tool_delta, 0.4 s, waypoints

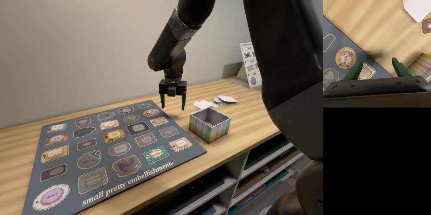R 47 340 615, 2 99 11, 97 0 -23, 79. Base. Camera 403, -1 49 87, 100 1 0

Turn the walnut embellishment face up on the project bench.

R546544499513511417500 B500500500
